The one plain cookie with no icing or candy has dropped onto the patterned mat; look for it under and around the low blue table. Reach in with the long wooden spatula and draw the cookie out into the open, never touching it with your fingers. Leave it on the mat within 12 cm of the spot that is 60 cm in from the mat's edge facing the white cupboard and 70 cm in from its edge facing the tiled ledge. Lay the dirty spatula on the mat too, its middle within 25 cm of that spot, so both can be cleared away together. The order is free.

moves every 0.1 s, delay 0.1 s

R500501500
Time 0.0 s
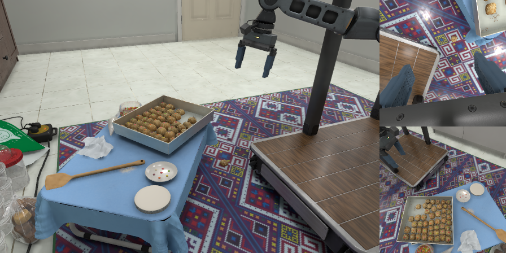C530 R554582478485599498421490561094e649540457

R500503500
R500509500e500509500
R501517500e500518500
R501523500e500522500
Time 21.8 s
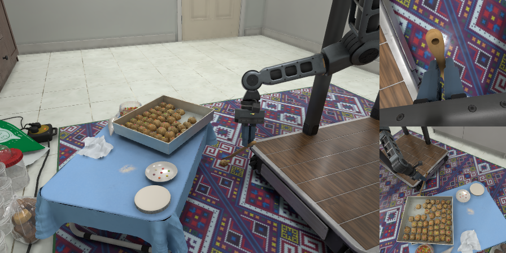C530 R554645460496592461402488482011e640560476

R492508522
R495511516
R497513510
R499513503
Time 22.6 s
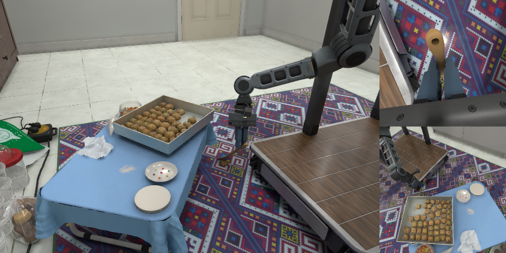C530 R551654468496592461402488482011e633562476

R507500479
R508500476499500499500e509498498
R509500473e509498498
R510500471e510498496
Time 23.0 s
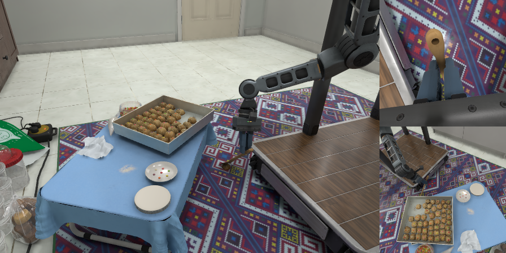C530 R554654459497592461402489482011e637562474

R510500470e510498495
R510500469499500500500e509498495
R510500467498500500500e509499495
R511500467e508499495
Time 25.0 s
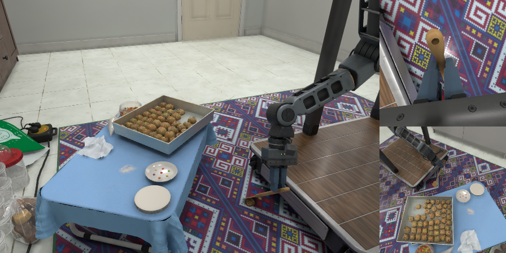C530 R569653409498591458402489483011e647562464

R499491503
R498486505502500501500
R496485506504500501500
R494495505507499501500
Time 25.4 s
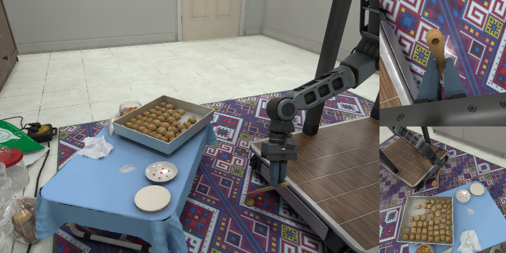C530 R568648410497591459402489483011e648561464

R492509505511499502500
R490522504515499502500e486510491
R488531504518499502500e481513487
R487536503519499503500e477515483
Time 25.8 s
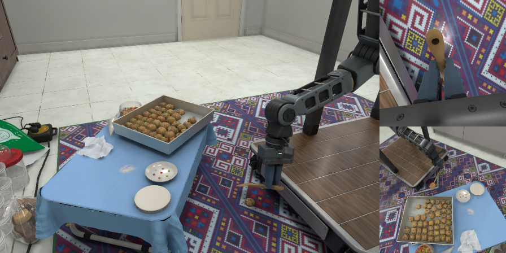C530 R564653412496597477403491479011e645563462

R486538503519499503500
R486538503519499502500
R486539503519499502500
R485539502519498502500
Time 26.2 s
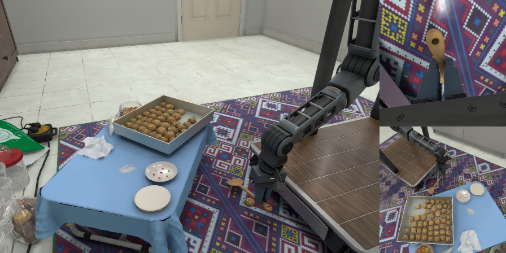C530 R558670414492600506403494476011e633570453

R485538502518498502500
R487533501517499501500
R489527501514499501500
R492519501510499501500
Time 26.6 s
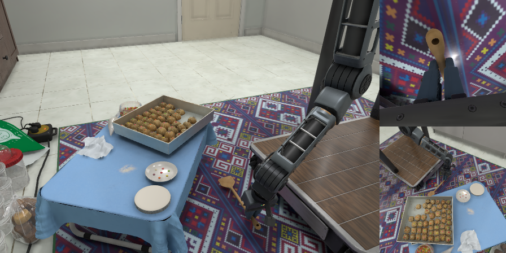C530 R552686414490594532404499473011e617575440

R496512501506500501500
hold
hold
R501501500
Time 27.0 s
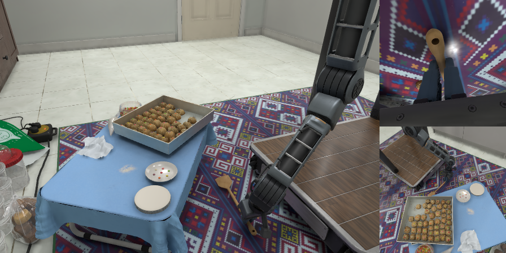C530 R550690415489591539404500473011e608576434

R500501500501500500500
hold
hold
hold
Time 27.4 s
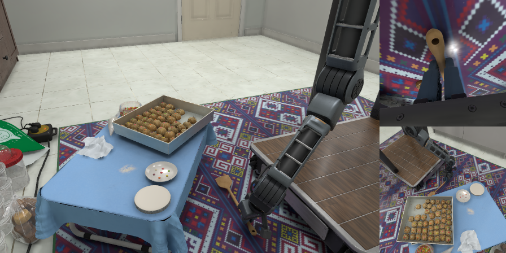C530 R550690415489591539404500473011e608576434

R501503500
R501505500
R500506499
R500506500
R500506500
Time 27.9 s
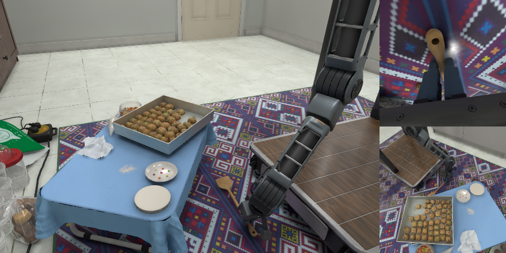C530 R550692415489591539404500473011e607576433

R500506500
R500505499
R500505500
R500505500
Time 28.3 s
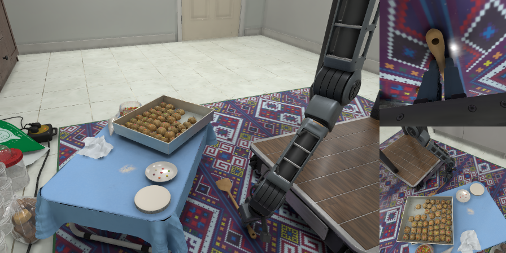C530 R550694415489591539404500473011e605576432

R500506500
R500501500
hold
hold
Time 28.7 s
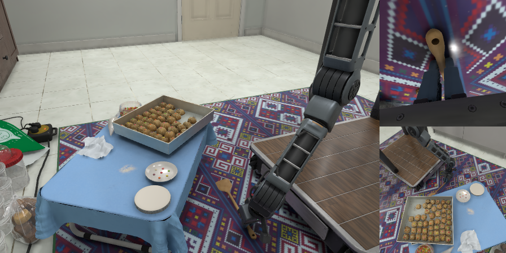C530 R550695414489591539404500473011e604576431

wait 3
R500500500
R500499500500500500517
hold
hold
